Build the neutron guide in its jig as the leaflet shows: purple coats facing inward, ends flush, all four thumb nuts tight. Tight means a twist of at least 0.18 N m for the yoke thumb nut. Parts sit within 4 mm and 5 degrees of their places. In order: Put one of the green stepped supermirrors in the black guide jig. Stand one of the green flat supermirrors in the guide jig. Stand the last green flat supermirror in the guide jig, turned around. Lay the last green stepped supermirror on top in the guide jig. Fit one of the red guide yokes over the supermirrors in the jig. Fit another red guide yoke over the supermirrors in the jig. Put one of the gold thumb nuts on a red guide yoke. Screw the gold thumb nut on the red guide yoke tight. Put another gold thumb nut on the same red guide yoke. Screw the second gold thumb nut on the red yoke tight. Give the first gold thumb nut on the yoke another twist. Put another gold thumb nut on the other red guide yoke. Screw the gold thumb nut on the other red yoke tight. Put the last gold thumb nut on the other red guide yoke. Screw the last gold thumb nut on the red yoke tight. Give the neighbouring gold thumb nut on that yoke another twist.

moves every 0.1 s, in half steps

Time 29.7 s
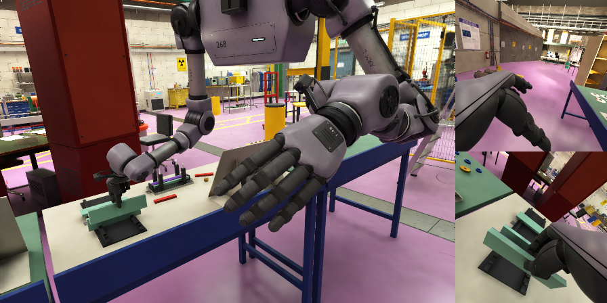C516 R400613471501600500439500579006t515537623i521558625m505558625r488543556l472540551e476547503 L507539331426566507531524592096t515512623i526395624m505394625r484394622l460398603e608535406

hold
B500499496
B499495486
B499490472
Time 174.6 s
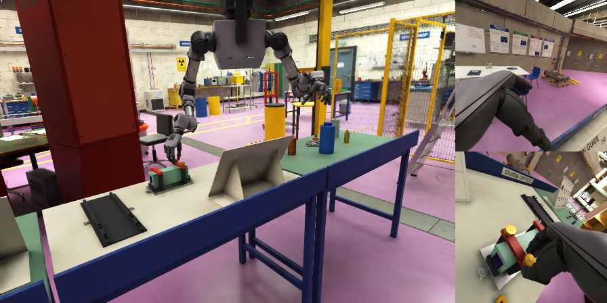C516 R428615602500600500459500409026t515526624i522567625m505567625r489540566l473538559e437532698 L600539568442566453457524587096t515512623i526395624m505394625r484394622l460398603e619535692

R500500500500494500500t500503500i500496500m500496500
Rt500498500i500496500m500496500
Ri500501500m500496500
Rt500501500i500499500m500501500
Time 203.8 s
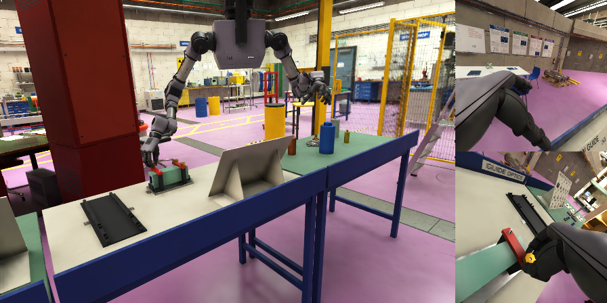C516 R403614582501600500451501413017t515532624i522564625m505564625r488543555l472541551e419530678 L600539568442566452457524587096t515512623i526395624m505394625r484394622l460398603e619535692

R500502498500608502500
R500500498500612502500
R500500498500610502500
R498500498500610502500
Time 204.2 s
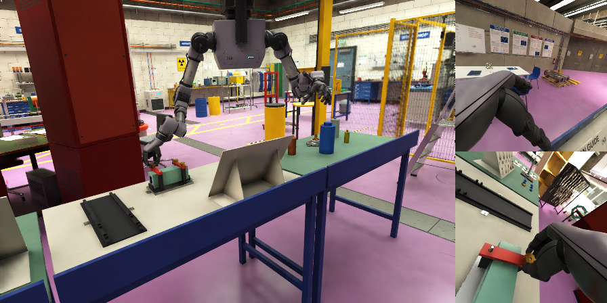C516 R403614582500600499404500473017t516532624i522564625m505564625r488543555l472541551e433540670 L600539568442566452456524587096t515512623i526395624m505394625r484394622l460398603e619535692

R498500498502610500500
R498500498502608500500
R498500498502610500500
R498500498502604500500
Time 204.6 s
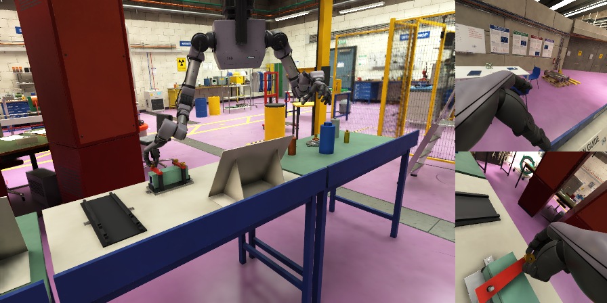C516 R402614582501600499412501547017t515532624i522564625m505564625r488543555l472541551e440544650 L600539568442566452456524587096t515512623i526395624m505394625r484394622l460398603e619535692

R498500498502590500500t503533485
R498500500502570500500t502523491i499488496m500489495
R498500500502548500500t501505498i500497499m500497499
R498500500502524500500t501500500i500501500m500499500
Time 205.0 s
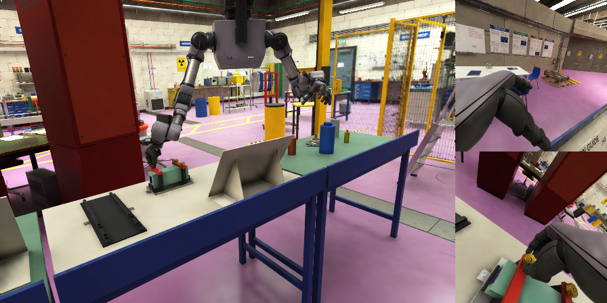C516 R402614582500600500440500580019t514530624i522564625m505565625r488543555l472541551e440542637 L600539568442566452457524587096t515512623i526395624m505394625r484394622l460398603e619535692

R500500500502502500500t502500500m500501500
R500500500500484500500t502500500i500501500
R502500500500462500500i500501500m500501500
R502500500500440500500t501498500i500504500m500503500
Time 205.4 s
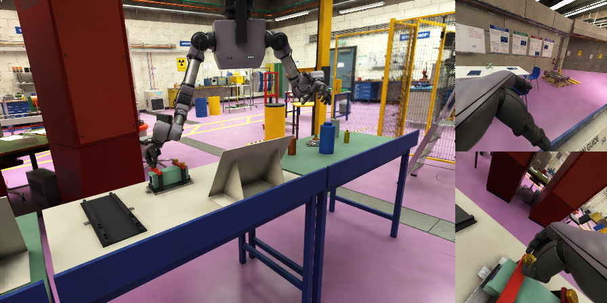C516 R402614582500600500428500569023t516529624i522566625m505566625r488543555l472541551e440542639 L600539568442566453457524587096t515512623i526395624m505394625r484394622l460398603e619535692

R502502500500414500500t500492500i501507500m500507500r500499504l500498503
R502502502500394500500t499493500r500499505l501497505
R502500504498386500500t499496500i500502500m500503500r500499505l501498506
R502500504498386500500m500499500r500499506l500499505
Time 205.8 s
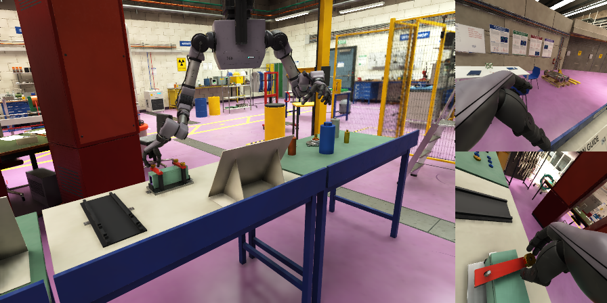C516 R403614582500600501400500502035t515522624i523572625m505573625r488541561l473538556e439544657 L601539568442566453457524587096t515512623i526395624m505394625r484394622l460398603e619535692

R500498504498384500500r500499505
R502498502498384498500r500499504l500500502
R500500502498380498500
R500500502498386498500
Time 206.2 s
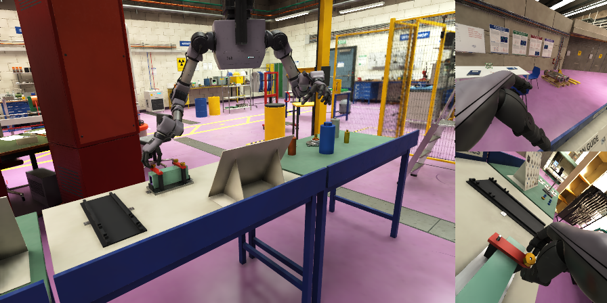C516 R403614582500600501431501428034t515522624i523571625m505571625r489540566l473538559e428537674 L600539568442566453457524587096t515512623i526395624m505394625r484394622l460398603e619535692

R500498502498394498500
R498498502498402498500
R496498502496410498500
R496498502498422498500
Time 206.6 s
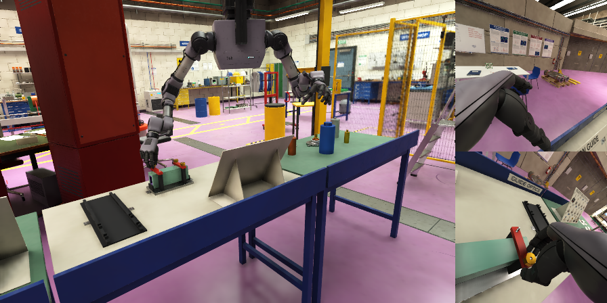C516 R403614583500600500490500400034t515522624i523571625m505571625r489540566l473538559e414527678 L600539568442566453457524587096t515512623i526395624m505394625r484394622l460398603e619535692

R498498502500430498500
R498500500500432498500
R496498498500430498500
R498498498500432498500
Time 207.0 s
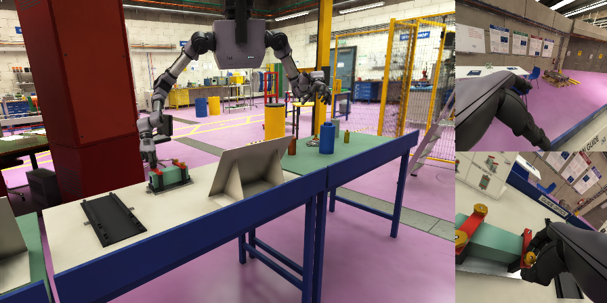C516 R402615583499600500538500407034t515522624i523571625m505571625r489540566l473538559e404520671 L600539568442566453457524587096t515512623i526395624m505394625r484394622l460398603e619535692

R500496498500428498500
R500498500502418498500
R498496498502402498500
R498496496500392496500
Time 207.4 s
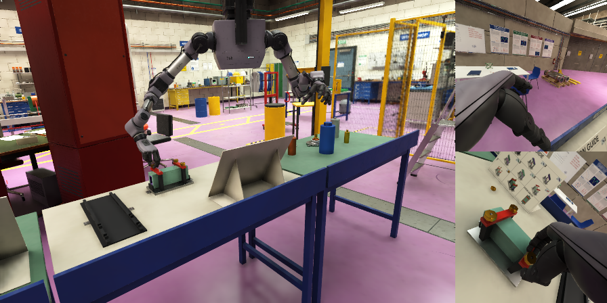C516 R402614583499600500584501446034t515522624i523571625m505571625r489540566l473538559e402519658 L600539568442566452457524587096t515512623i526395624m505394625r484394622l460398603e619535692

R500496496500388496500
R500498496502386498500
R500498496504382500500
R502498496504384500500
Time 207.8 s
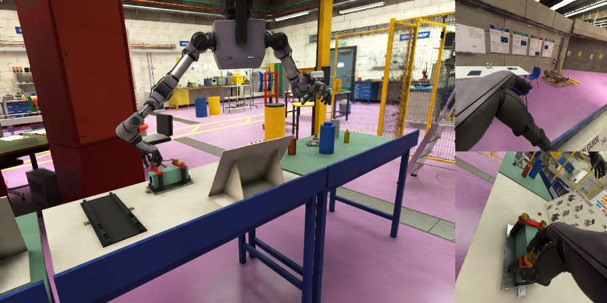C516 R401614583500600498597500524034t515522624i523571625m505571625r489540566l473538559e413526635 L600539568442566452456524587096t515512623i526395624m505394625r484394622l460398603e618535692

R502498498504386500500
R504498498504398500500
R504496496502416502500t500501500
R504498498502438502500t500504500i500497500m500496500
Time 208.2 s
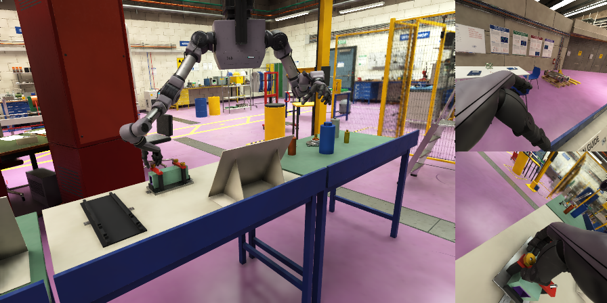C516 R401614582501600499561501579033t515523624i523571625m505571625r489540566l473538559e425528620 L600539568442566452457524587096t515512623i526395624m505394625r484394622l460398603e619535692

R504498502502460502500t500505500
R504498502502474502500i500497500m500495500
R502500502502484502500t500504500i500497500m500495500
Rt500499500i500497500m500495500
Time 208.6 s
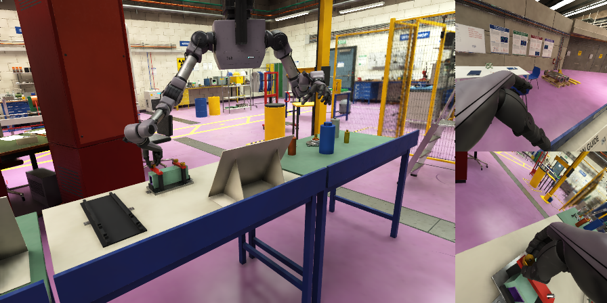C516 R402614582500600500547500588024t515527625i522567625m505564625r489540566l473538559e429530620 L600539568442566453457524587096t515512623i526395624m505394625r484394622l460398603e619535692

R500500500500498500500i500497500m500495500
Ri500497500m500500501
Ri500497501m500501500
R500500498500502500500i500497501
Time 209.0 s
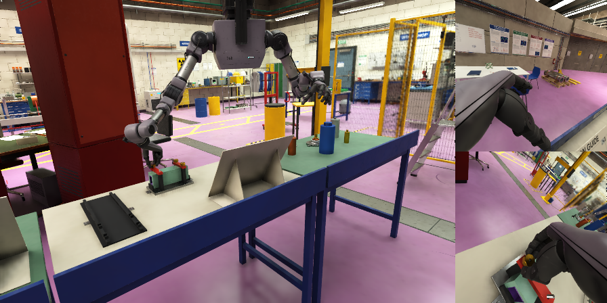C516 R402614582500600500546500589024t515525624i522564626m505564626r489540566l473538559e429530620 L600539568442566453457524587096t515512623i526395624m505394625r484394622l460398603e619535692

R500500500500520500500i500495500
R500500500500542500500t500503499i500497499m500498499
R500500500500570500500t501516496i499492497m500492497r500500498l500500499
R500500498500594500500t502523493i499489496m500489496r500500497l500500497
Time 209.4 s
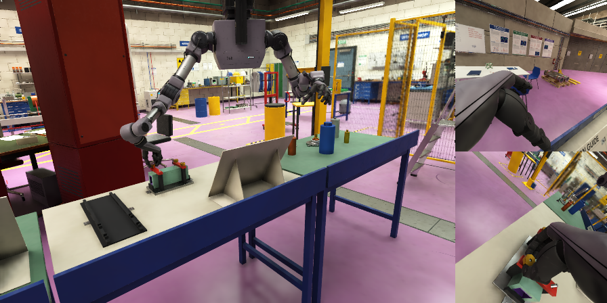C516 R402614583499600500575500566019t515528624i522561625m505563625r489540565l473538559e425529622 L600539568442566453457524587096t515512623i526395624m505394625r484394622l460398603e619535692

R500498498500606498500t503525492i499487495m500488495r500500497
R500498498498612498500t503527490i499485494m500486494r500500497l500500498
R500498498498610498500t504529489i499483494m500484493r500500497l500500498
R500498498498610500500t504532486i499482493m500483492r500500497l500500498
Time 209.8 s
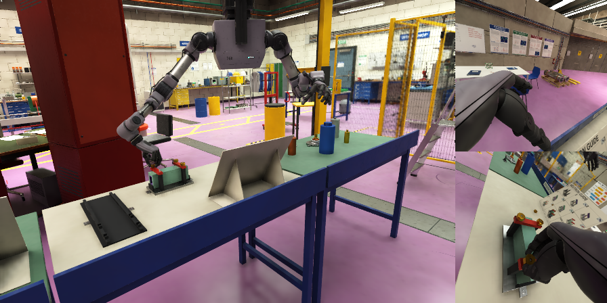C516 R402614583500600501600500495017t515530624i522561625m505562625r489540561l473538555e412526638 L601539568442566453457524587096t515512623i526395624m505394625r484394622l460398603e619535692

R500498498498612500500r500501497l500500498
R500498498498610500500r500501497l500501498
R498498498498604500500l500501498
R498500498498594500500
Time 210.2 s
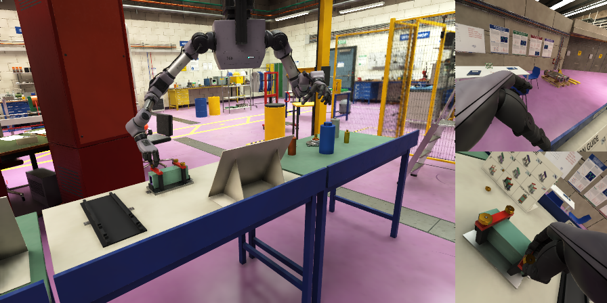C516 R403614583500600502570501429017t515530624i522561625m505562625r488541557l473539553e402519658 L601539568442566453457524587096t515512623i526395624m505394625r484394622l460398603e619535692

R498500498498586500500r500501499l500501498
R498498500498580502500
R498498500498572502500
R498498500498568502500
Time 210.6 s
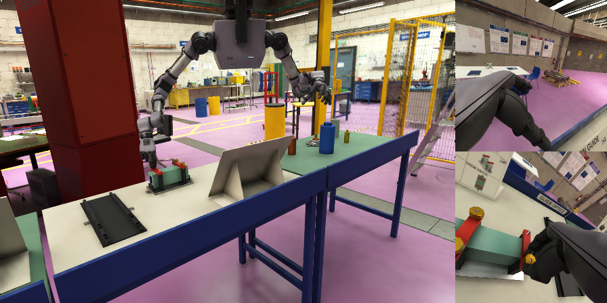C516 R403614582501600501522501403017t515530624i522561625m505563625r488542557l472539551e405520671 L601539568442566453457524587096t515512623i526395624m505394625r484394622l460398603e619535692

R498498498498570502500
R498498498498572502500
R496498500498574502500
R496500500500586502500t503528488i499483493m500484492r500501499l500501500
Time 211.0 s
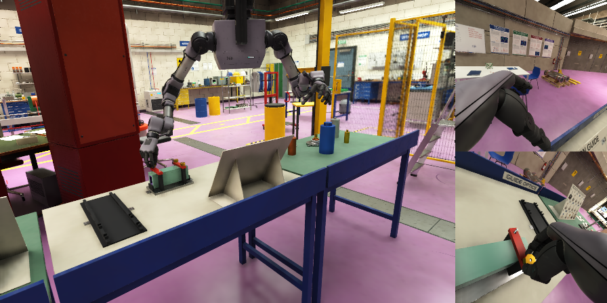C516 R403614582501600500472500404017t515530624i522561625m505562625r488542557l472539551e415528677 L601539568442566453457524587096t515512623i526395624m505394625r484394622l460398603e619535692

R496498500500600502500t504531486i499482492m500483491
R496498500500610502500
R496498502500610502500t504532486m500483492
R496498502502610502500
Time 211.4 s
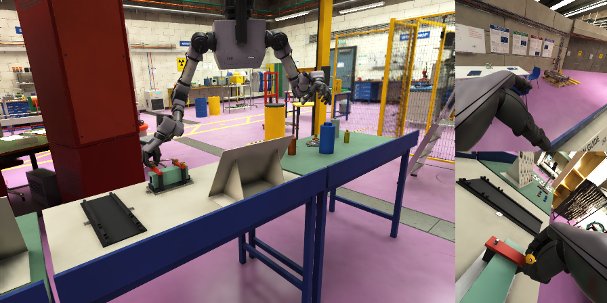C516 R402614582501600499413501451017t515530624i522561625m505562625r488543556l472540551e428537673 L601539568442566452457524587096t515512623i526395624m505394625r484394622l460398603e619535692

R496498502502610502500
R498498502502610500500
R498498502502608500500
R498498502502612500500
